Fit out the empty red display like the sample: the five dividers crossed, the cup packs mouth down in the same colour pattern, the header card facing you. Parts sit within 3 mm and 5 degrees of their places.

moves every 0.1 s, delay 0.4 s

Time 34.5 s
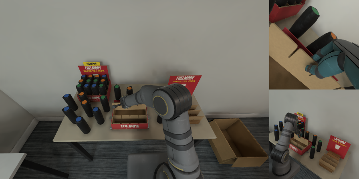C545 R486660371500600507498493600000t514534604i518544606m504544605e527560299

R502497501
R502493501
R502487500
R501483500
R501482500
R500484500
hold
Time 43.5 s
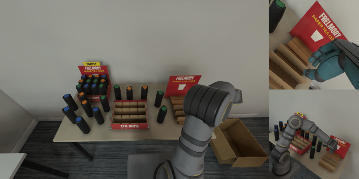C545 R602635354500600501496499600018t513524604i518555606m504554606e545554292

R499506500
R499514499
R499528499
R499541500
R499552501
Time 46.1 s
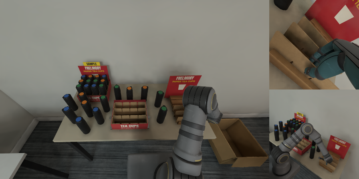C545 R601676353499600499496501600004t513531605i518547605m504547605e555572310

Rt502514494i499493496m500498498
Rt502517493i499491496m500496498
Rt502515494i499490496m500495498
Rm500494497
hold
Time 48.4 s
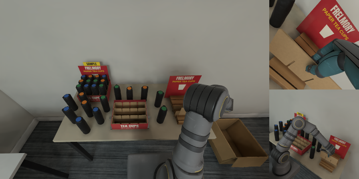C545 R596641353500600500490500599000t512534604i516544605m503545605e546555293

R430492505500475501500
R429497506500475501500
R429499506500475501500
R429500506501474501500
R429501505501474501500
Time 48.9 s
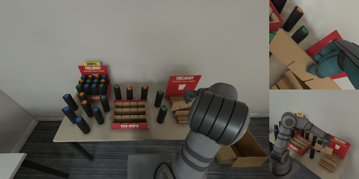C545 R571631355499600500461500592000t512534604i516544605m504544605e542549279

R429501505500474501500
R429501505500475501500
R429501506500475501500
R429501506500475501500
R429500506501475502500
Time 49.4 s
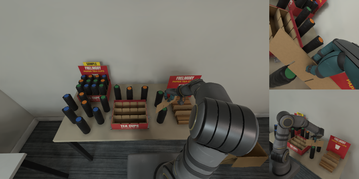C545 R545631357499600500434499575000t512534604i516544605m504544605e540548276

R429501505501475502500
R430501505501475501500
R430501505501475501500e474511521
R429503505500475501500
R430507505500475501500
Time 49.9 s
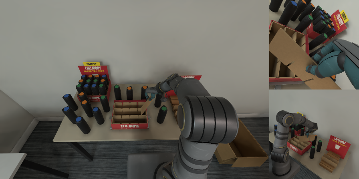C545 R514631359498600500411498545000t512534604i516544605m504544605e534549280

R433518505500476501500
R439530505501478501500
R451544504501482501500t500514495m500496498
R464553503500487501500
R479550501500492501500
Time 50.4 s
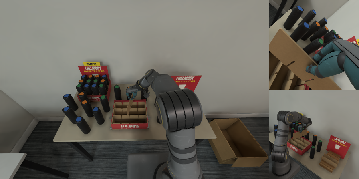C545 R489633361498600499401498516000t512534604i516544605m504544605e523555290

R490540500
R497524500
hold
hold
hold
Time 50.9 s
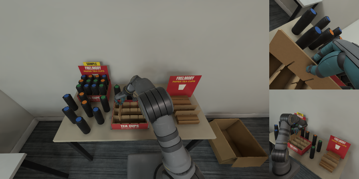C545 R475653362497600499400497497000t512534604i516544605m503545605e515565300

hold
R503501500500500501500
R505504500
R505507499
R504510499
R502513500
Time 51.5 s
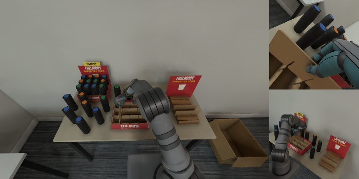C545 R475655362497600499400497497000t512534604i516544605m503545605e515567302

R502514500
R501511500
R501506500
hold
hold
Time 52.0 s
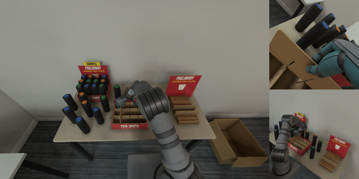C545 R476659362496600499400496497000t512534604i516544605m503545605e515568303

hold
R501505500
R501512500
R501524500
R501533501
R501535500
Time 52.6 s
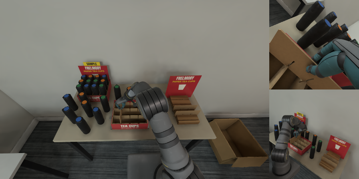C545 R476660362496600499400496497000t512534604i516544605m503545605e514569304

R501533500
R501526500
R501519500t501511496i501492497m500497499
Rt500504499i501497499m500499500
Rt500499500i500501500m500501500
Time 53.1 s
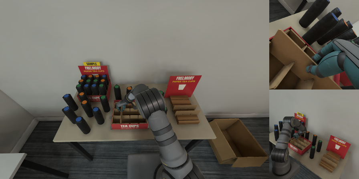C545 R476671362496600499400496497000t512534604i516544605m503545605e513575308

Rt500499500i499501500
R501501500t500498500i499502500m500502500
Rt500498500i499502500m500503500
Rt500494500i499506500m500506500
Rt501493500i501507500m500507500
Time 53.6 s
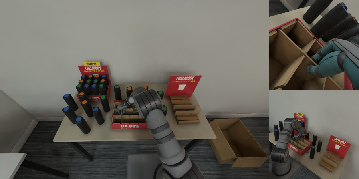C545 R476677362496600499400496497002t512532605i516546605m503546605e513578310

Ri502506500
Ri502504500
hold
hold
hold
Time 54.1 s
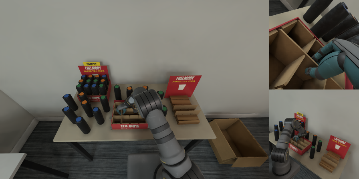C545 R476677362496600499400496497015t512525605i516552605m503553605e513578310

hold
R501491500
R501481500
R503464500
R505450500500501501500
R514440500500504501500
R524438501500509500500
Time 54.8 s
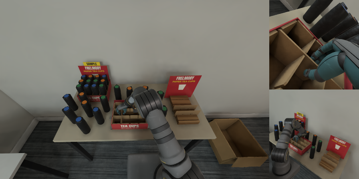C545 R476674362496600499400496497018t512524605i517554605m503554605e513577309

R538444501499513500500
R550453501499518499500
R560467501499521500500
R565479501499523499500
R568489502499524499500
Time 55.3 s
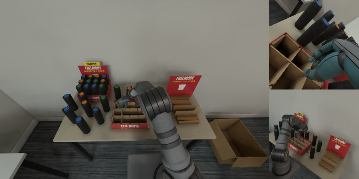C545 R482654362496600500400496505018t512524605i517554605m503554605e518564300

R569495502499524499500
R569499502499524499500
R569500502500524499500
R569501501500524499500
R569501501500525499500
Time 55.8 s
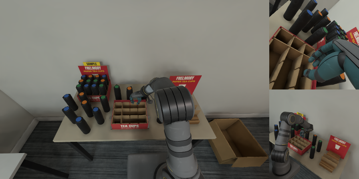C545 R510645363496600500408497538018t512524605i517554605m503554605e527556292

R569501501499525499500
R569501502499525499500
R569501502499524499500
R569501502499524499500
R569501502500524499500
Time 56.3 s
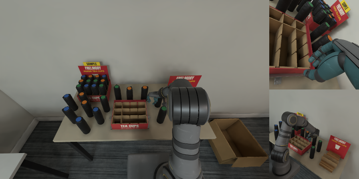C545 R537645364497600500425498567018t512524605i517554605m503554605e533554290

R569501502500525499500
R569501502500525499500
R569501502500525499500
R569504501499525499500
R568508501499524499500
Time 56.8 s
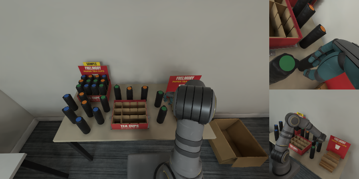C545 R564646365498600500452499587018t512524605i517554605m503554605e538555293

R565519502500523499500
R560531502500521499500
R547545501500517499500
R534553501500512499500
R520549500500507499500
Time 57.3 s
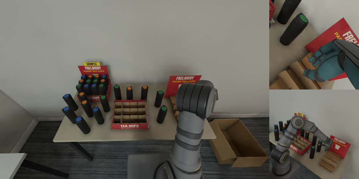C545 R588648365499600500480500598018t512524605i517554605m503554605e544560301

R510538500
R504523500
R501511500500501500500
hold
R500501500
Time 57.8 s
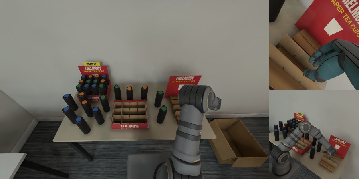C545 R602666366500600500496500600018t512524605i517554605m503554605e552571311

hold
hold
R499507500
R499514500t500503500i500498500m500497500
R499521500t500506500i500496500m500495500
R499522500i500495500m500495500
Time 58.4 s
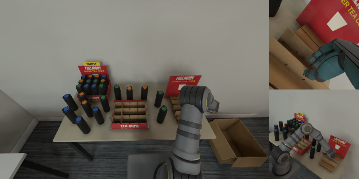C545 R602669366500600500497500600018t512524605i517554605m503554605e552572312

R499516500t500505500i500495500m500495500
Rt500505500i500495500m500495500
Rt500505500i500495500m500495500
Rt500505500i500495500m500494500
Rt500500499i500495500m501499500
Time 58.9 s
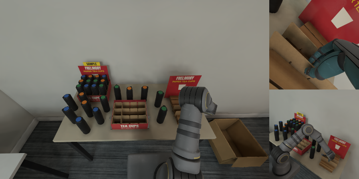C545 R601676366500600500497500600006t513530605i517549605m503548605e554576314

Rt501506498i500497499m501498499
Rt501513495i500494497m501496497
Rt502518493i499492495m500494497
R500499500
R500492500i499491496m500494497e495497499
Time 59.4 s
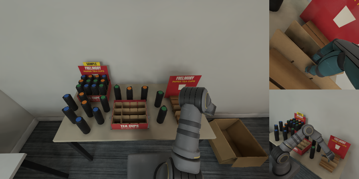C545 R601676366500600500497500600000t513532605i517544606m504545606e554576314

R500483500
R500470501
R500459501
R500447500
R498438500500499500500
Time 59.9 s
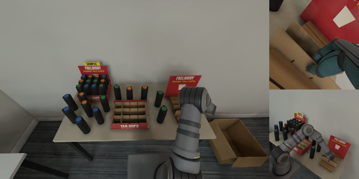C545 R601674366500600500497500600000t513534604i517545605m503545606e553575314

R493432499500497500500
R486430499500494500500
R474434499500489500500
R462441499500485501500
R451454499500480501500
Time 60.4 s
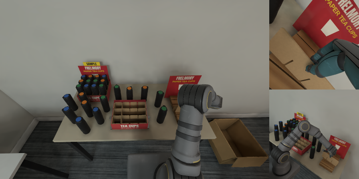C545 R601654366500600500496500600000t513534604i517545605m503545605e548565306

R444467499500478501500
R440479499500476501500
R439488499500475501500
R438493499500474501500
R438497498500474501500
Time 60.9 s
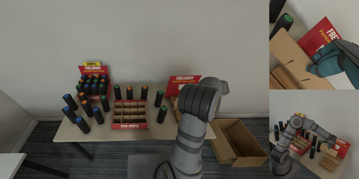C545 R586632365500600500475499597000t513534604i517545605m503545605e542555293

R438498498500475501500
R438498498501475501500
R438498499501475501500
R439498499501475501500
R438498499500475501500
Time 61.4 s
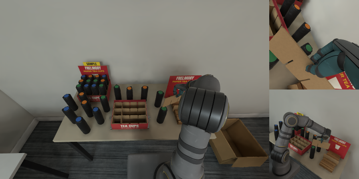C545 R561629365499600500444499583000t513534604i517545605m503545605e538551286

R438497499500475501500
R439497499500475501500
R439498499500475501500
R439499498500475501500
R438501498501474501500
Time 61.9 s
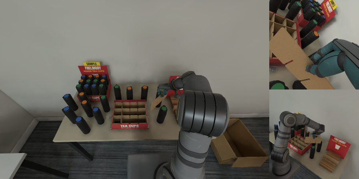C545 R537628364498600501419498559000t513534604i517545605m503545605e535550284

R438506498501475502500
R439514499501475501500t501515494m501493497
R443527499500477501500
R448540499500479501500
R459552499500483501500
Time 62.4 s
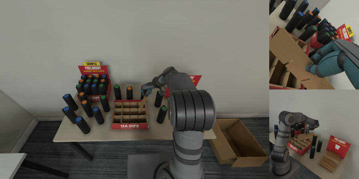C545 R510629363497600500403497525000t513534604i517545605m503545605e530552287

R471558499500488501500
R484552500501493501500
R492540500
R498524500
hold
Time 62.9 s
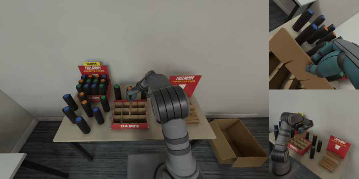C545 R493644363496600499400496501000t513534604i517545605m504544606e522560298

R501504500500500500500
hold
hold
hold
R501499499502498501500
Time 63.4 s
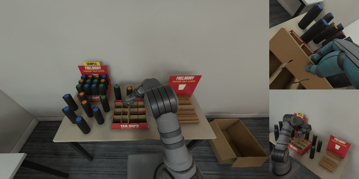C545 R491654363496600500400496498000t513534604i517545605m504544606e520564302

R502498499505496502500
R503498498507494502500
R503499498507494502500
R503502499505495502500
R502507499503497501500
R501512500e495505504
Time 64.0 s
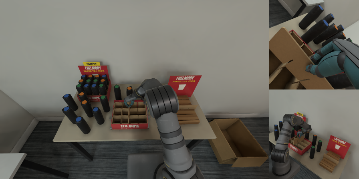C545 R491654363494600504400494494000t513534604i517545605m504544606e521564302

R501514500
R500511500
hold
hold
hold
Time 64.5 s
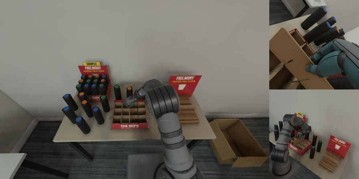C545 R491657362493599508401493490000t513534604i517545605m504544606e520565302

R501500500
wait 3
R501505500
R501512500
R501524500
R501533500
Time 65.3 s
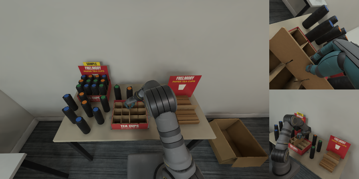C545 R491659362493599508401494490000t513534604i517545605m504544606e520565303

R501535500
R501532500
R501525500
R501519500t500511496i500493497m500495497
R500511500t500504499i500498499m500498499
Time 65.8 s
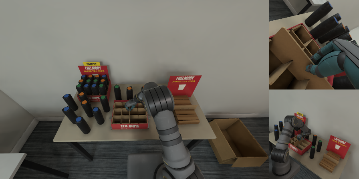C545 R491668362493599508401494490000t513534604i517545605m504544606e519570307

Rt500499500i500501500m500501500
R500502500t500499500i500501500
Rt500498500i500502500m500502500
Rt500498500i500502500m500503500
Rt500494500i500506500m500507500
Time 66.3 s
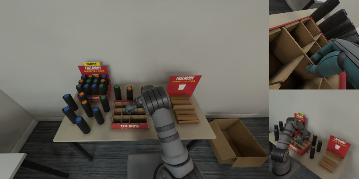C545 R491675362493599508401494490000t513533605i517546605m504545606e518574310

Rt500493500i500507500m500508500
R501499500
hold
hold
Ri501501500
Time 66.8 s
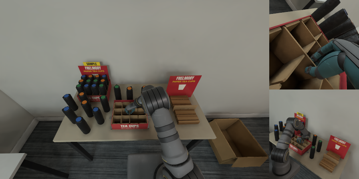C545 R491676362493599508401494490011t513528605i517551605m504551606e518574310

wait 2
R501491500
R501480500
R503461501500501500500
R507446501500503500500
R518437502500508501500
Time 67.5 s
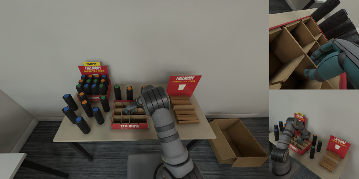C545 R491675362493599508401494490018t513525604i518555605m504554606e518574310

R530437504499513501500
R543447505498518501500
R553460507498522500500
R558475508498524500500
R561487509498525500500
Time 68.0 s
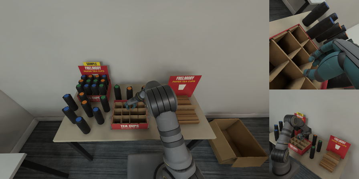C545 R497653363493599509400493499018t513525604i518555605m504554606e522563301

R561496509498526500500
R561501509498526500500
R561503508497526500500
R562504508497526500500
R562504508498526500500
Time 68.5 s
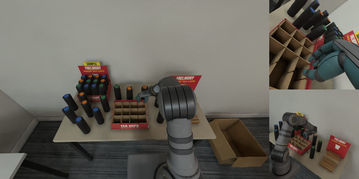C545 R520645367495600508405493532018t513525604i518555605m504554606e529557295

R562505508498526500500
R561504509498526500500
R561504509498526500500
R561504509498526500500
R561504509498526500500
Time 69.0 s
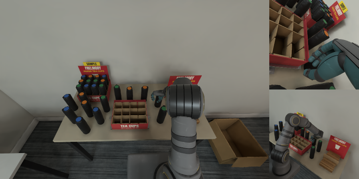C545 R544647370497600506423494563018t513525604i518555605m504554606e534557297

R561505508498526500500
R561505509498526500500
R561505508498526500500
R561506508498526500500
R562511508498526499500
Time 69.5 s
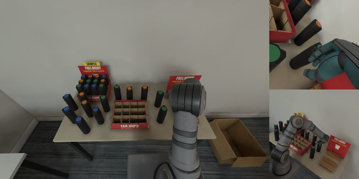C545 R566649373498600503447496584018t513525604i518555605m504554606e539561302

R560519509498526499500
R553533508499523499500
R542545506499518500500
R528547503500512500500
R515540502
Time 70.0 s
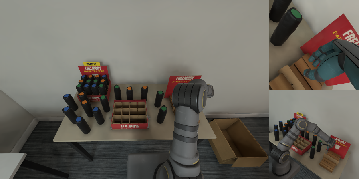C545 R592653377499600500483500599018t513525604i518555605m504554606e545567309

R506525501
hold
R500504500
hold
hold
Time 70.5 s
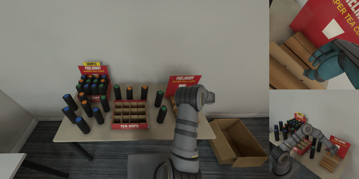C545 R601668378499600500496500600018t513525604i518555605m504554606e551578316

R500500500
R500501500
R500507500
R500514500t500503500i500498500m500496499e500510506
R500520501499500500500t500505500i500496500m500494499e501513507
R499521501t500505500m500494500e501514507
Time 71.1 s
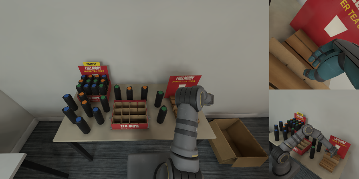C545 R601669378499600500497500600018t513525604i518555605m504554606e552578316

R500516500t500505500i500496500m500495500
R500509500t500505500i500496500m500495500
Rt500504500i500496500m500495500
Rt500505500i500495500m500495500
Rt499500500i500495500m500500499
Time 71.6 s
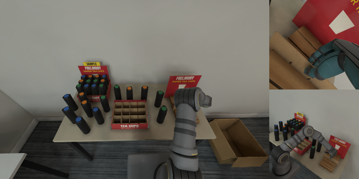C545 R601676378499600499497501600008t513529605i518551605m504548605e552582318

Ri500495500m500500499
Rt500505498i499499499m500497499
Rt501512496i499496498m500495499
R500498500t502518493i499493496m500493497
R500491500t502518493i499491496
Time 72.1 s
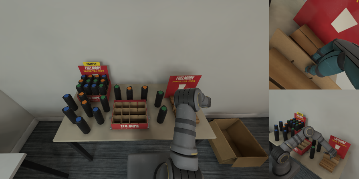C545 R601676378500600499497501600002t512531605i518545606m503545605e552583318

R500482500m501493496
R500469500
R500458500
R500444500
R497434500500499500500
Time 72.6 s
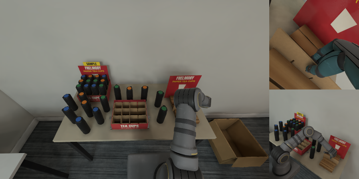C545 R601674378500600500496500600000t512534604i517544605m503544605e552581318

R492429498500496500500
R483429497500492500500
R471436495500486500500
R460445493500481500500
R452460492500477501500
